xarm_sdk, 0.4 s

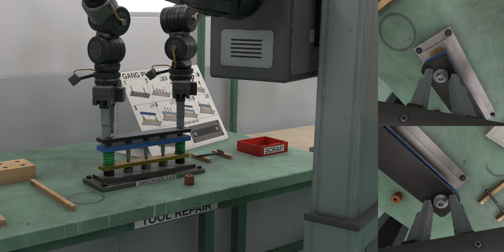R 424 -121 1007, 0 0 -100, 62 -79 0, 26. L 496 98 1007, 0 0 -100, 47 -88 0, 26. Base. Camera -500 1135 1293, 57 -80 -19, -81 -58 1
right.set_servo_cartesian([423.6, -121.1, 1007.3, 180.0, -0.2, 38.2])
right.set_gripper_position(200)
left.set_servo_cartesian([496.2, 97.6, 1007.1, 180.0, -0.1, 28.0])
left.set_gripper_position(199)
base.move(0.0, 0.0, 0.0)

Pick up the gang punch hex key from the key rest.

right.set_servo_cartesian([423.4, -125.5, 1029.0, 180.0, -0.2, 39.2])
left.set_servo_cartesian([497.1, 98.3, 1030.2, 180.0, 0.0, 31.3])
left.set_gripper_position(229)
